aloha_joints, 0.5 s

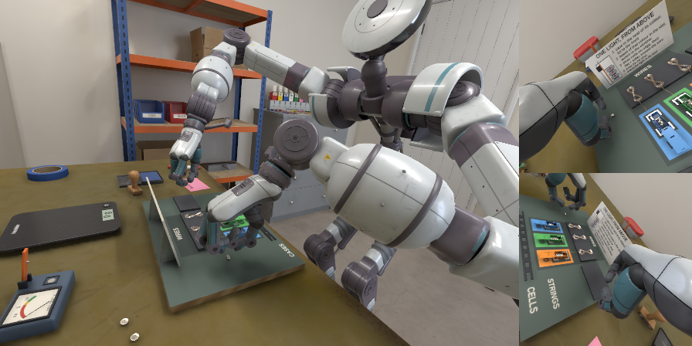R joints 163 49 -147 118 -103 21 -147, 700 -195 65, 0 0 -100, 77 64 0, 3, tips 24 41 134, 27 76 135, 9 54 93. L joints 84 46 -51 121 39 -86 51, 716 145 45, 0 0 -100, -99 11 0, 3, tips 24 -41 133, 26 -76 136, 8 -54 92. Torso joints 290. Base. Camera 918 526 357, -53 -79 -31, -84 53 9
[1.463, 0.800, -0.893, 2.114, 0.676, -1.505, 0.894, 0.03, 0.024, -0.041, 0.133, 0.026, -0.076, 0.136, 0.008, -0.054, 0.092, 2.841, 0.856, -2.573, 2.058, -1.802, 0.372, -2.563, 0.02, 0.024, 0.041, 0.134, 0.027, 0.076, 0.135, 0.009, 0.054, 0.093, 0.290, 0.000, 0.000, 0.000]

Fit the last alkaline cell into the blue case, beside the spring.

[1.437, 0.775, -0.910, 2.107, 0.616, -1.517, 0.944, 0.03, 0.024, -0.042, 0.133, 0.026, -0.075, 0.136, 0.008, -0.054, 0.092, 2.841, 0.856, -2.573, 2.059, -1.802, 0.373, -2.561, 0.02, 0.024, 0.041, 0.134, 0.027, 0.076, 0.135, 0.009, 0.054, 0.093, 0.290, 0.000, 0.000, 0.000]
